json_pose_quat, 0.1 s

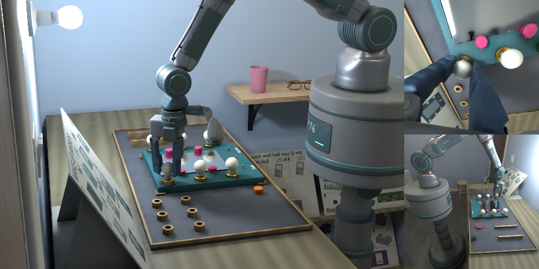R 615 61 68, 0 0 -100, -85 52 0, 33. Base. Camera 949 1399 663, -28 -90 -34, -96 29 1
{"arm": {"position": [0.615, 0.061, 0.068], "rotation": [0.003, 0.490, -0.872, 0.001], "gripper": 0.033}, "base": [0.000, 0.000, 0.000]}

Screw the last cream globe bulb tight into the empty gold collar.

{"arm": {"position": [0.621, 0.067, 0.067], "rotation": [-0.002, 0.260, -0.966, -0.004], "gripper": 0.030}}
